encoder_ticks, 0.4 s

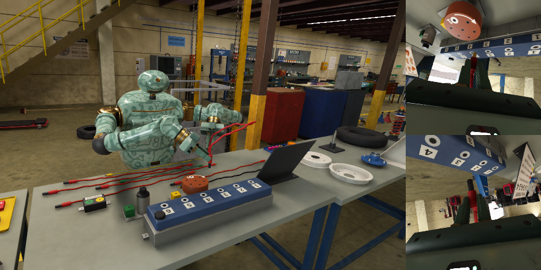R joints 95 20 -64 85 87 -67 30, 679 23 239, 54 62 -57, -76 65 0, 15. L joints 98 50 -66 122 97 -81 56, 551 117 223, 54 -47 -70, 65 76 -1, 12. Torso joints 212. Base. Camera 1421 -500 627, -79 52 -31, 53 84 6
3131,2281,1322,3011,3034,1282,2394,15,3160,2620,1295,3439,3147,1121,2683,12,212,0,0,2048

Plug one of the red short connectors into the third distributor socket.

3132,2282,1322,3014,3032,1282,2397,0,3160,2621,1296,3440,3147,1122,2683,0,212,1,9,2012
